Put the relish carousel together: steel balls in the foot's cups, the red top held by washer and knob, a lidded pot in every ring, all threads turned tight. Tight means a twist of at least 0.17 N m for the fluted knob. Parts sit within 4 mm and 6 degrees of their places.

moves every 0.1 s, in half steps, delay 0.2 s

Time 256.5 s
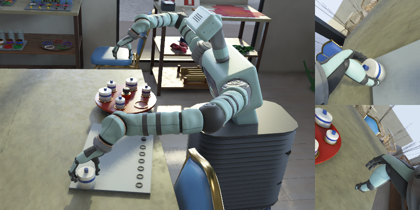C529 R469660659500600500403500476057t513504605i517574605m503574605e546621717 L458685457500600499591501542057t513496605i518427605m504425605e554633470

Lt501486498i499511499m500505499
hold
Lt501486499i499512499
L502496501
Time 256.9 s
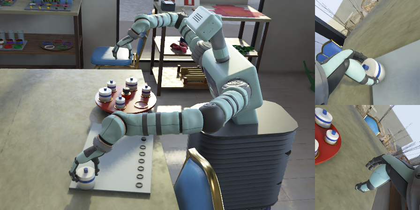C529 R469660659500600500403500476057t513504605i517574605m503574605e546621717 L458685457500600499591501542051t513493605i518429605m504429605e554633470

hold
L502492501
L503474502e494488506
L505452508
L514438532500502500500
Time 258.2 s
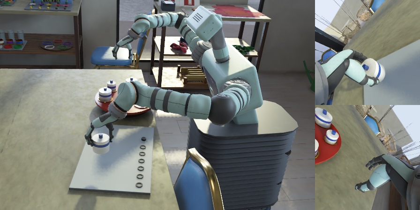C529 R469660659500600500403500476057t513504605i517574605m503574605e546621717 L467669485499600499595501532051t513493605i518430605m504430605e561624469

L537492604500518500500
L537492604501518498500
L537492604501520498500
L537494604501520498500
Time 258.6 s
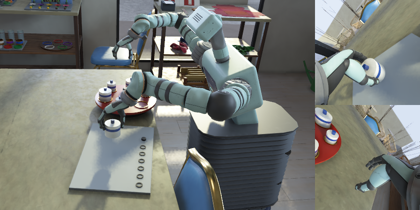C529 R469660659500600500403500476057t513504605i517574605m503574605e546621717 L475668508499600499598501519051t513493605i518430605m504430605e560621470

L538494603503518499500
L537492602503518499500
L537492602500518500500
L537492602500518500500e454478545
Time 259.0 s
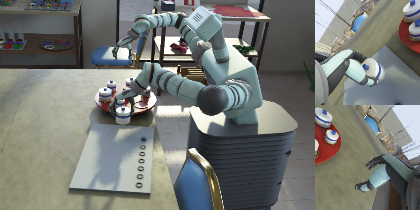C529 R469660659500600500403500476057t513504605i517574605m503574605e546621717 L482667531499600499600501505051t513493605i518430605m504430605e553619474

L537492602503516499500
L538492600501514498500
L536494599500512500500
L535498593502510501500
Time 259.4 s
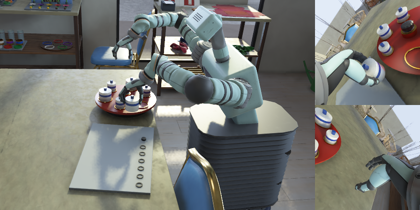C529 R469660659500600500403500476057t513504605i517574605m503574605e546621717 L489666555499600499600501492051t513493605i518430605m504430605e543615484

L531502584503506499500
L522514556501504498500
L513524529
L506516509502500501500
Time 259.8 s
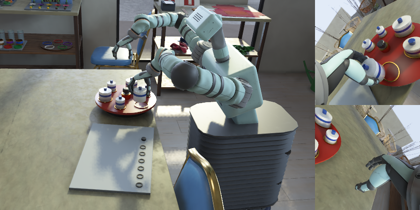C529 R469660660500600500403500476057t513504605i517574605m503574605e546621717 L496667576499600499599500484051t513493605i518430605m504430605e533610499

hold
hold
hold
L503496499
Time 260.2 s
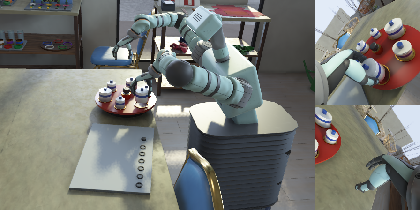C529 R469660659500600500403500476057t513504605i517574605m503574605e546621717 L498671580500600500599500484051t513493605i518430605m504430605e530611503

hold
hold
L502496497t502485499i500510499m500503500
hold
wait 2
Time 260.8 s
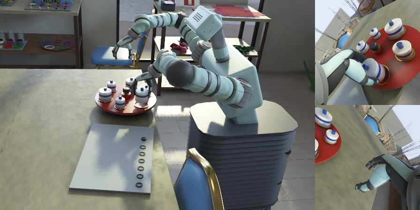C529 R469660659500600500403500476057t513504605i517574605m503574605e546621717 L498671580500600500599500484051t513493605i518430605m504430605e530611503

L503510499
L503522499
L504524498
L504520498t501489500i499508500m500502500
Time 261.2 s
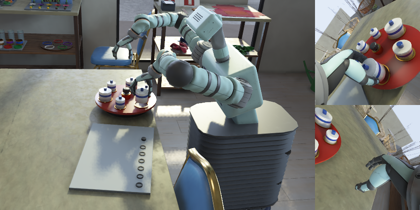C529 R469660659500600500403500476057t513504605i517574605m503574605e546621717 L498672580499600500599501484051t513493605i518430605m504430605e530612503

L503510499t500496500i500503500m500501500
L501502498t500501500i500499500m500499500
Lt500501500i500499500m500499500
Lt500502500i500498500m500498500
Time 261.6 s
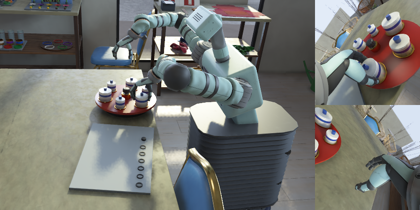C529 R469660659500600500403500476057t513504605i517574605m503574605e546621717 L498677580499600500599501484052t513494605i518429605m504429605e529615503

Lt500502500i500498500m500497500
Lt500505500i500494500m500494500
Lt500506500i500493500m500492500
L503496499m500494500
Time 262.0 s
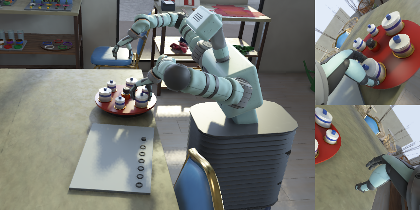C529 R469660659500600500403500476057t513504605i517574605m503574605e546621717 L498677579499600500599501484056t513496605i518427605m503427605e529615503

L503484499
L503460499
L501434491
L496414476500498500500
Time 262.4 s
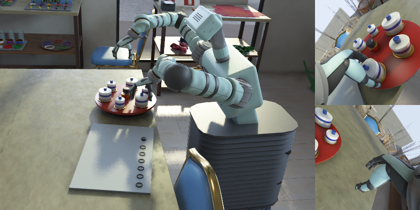C529 R469660659500600500403500476057t513504605i517574605m503574605e546621717 L498676579500600500599500484069t513502605i518420605m503420605e529614503

L490412454500496500500t500505500i500494500m500494500
L484426430500496500500t500509498i500492499m500491500
L478446412500496500500i500493499m500492500
L474468400500496500500t500504499
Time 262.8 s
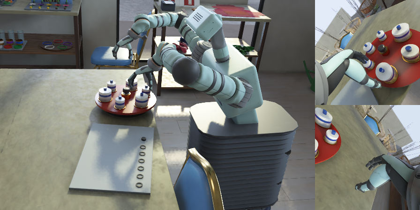C529 R469660660500600500403500476057t513504605i517574605m503574605e546621717 L496659574499600500599501485073t513504605i518418606m503418605e536607497

L473482397500496500500
L475490403498496499500
L481502423
L490518452
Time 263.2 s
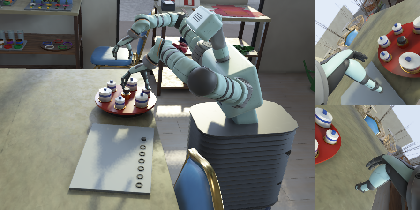C529 R469660659500600500403500476057t513504605i517574605m503574605e546621717 L491651553500600500599500488080t513511603i518411604m503411605e548610483

L496520476
L500510493
hold
hold
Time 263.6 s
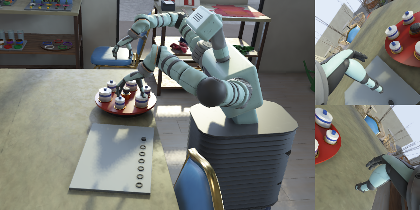C529 R469660659500600500403500476057t513504605i517574605m503574605e546621717 L488654541500600500599500489080t513511603i518411604m503410605e553614476

hold
hold
hold
hold
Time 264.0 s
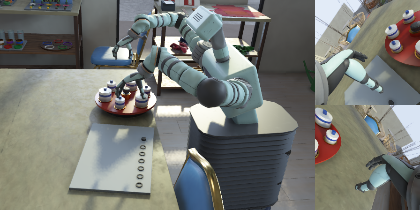C529 R469660659500600500403500476057t513504605i517574605m503574605e546621717 L488655541500600500599500489080t513511603i518411604m503410605e553614476

hold
hold
hold
hold
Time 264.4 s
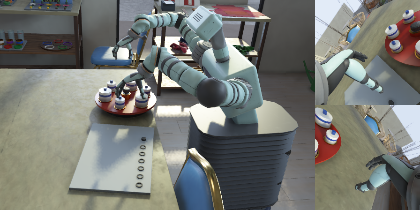C529 R469660659500600500403500476057t513504605i517574605m503574605e546621717 L488655541500600500599500489080t513511603i518411604m503410605e553614476

done
